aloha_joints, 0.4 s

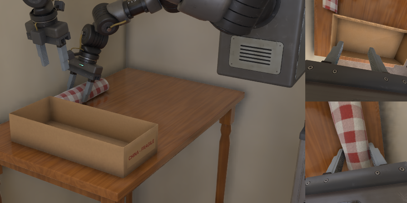R joints 82 -3 -132 33 -36 30 -121, 714 -67 27, 17 29 -94, 99 -3 16, 57. L joints 113 25 -126 89 -52 28 -116, 589 192 226, -1 -23 -97, -100 6 0, 61. Torso joints 730. Base. Camera -249 1207 628, 43 -82 -36, -88 -48 3
[1.977, 0.434, -2.194, 1.546, -0.911, 0.491, -2.023, 0.55, 1.430, -0.060, -2.296, 0.577, -0.620, 0.528, -2.115, 0.52, 0.730, 0.000, 0.000, 0.000]

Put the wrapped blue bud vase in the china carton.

[1.977, 0.434, -2.194, 1.546, -0.911, 0.491, -2.023, 0.55, 1.426, -0.063, -2.298, 0.571, -0.617, 0.530, -2.114, 0.43, 0.730, 0.000, 0.000, 0.000]
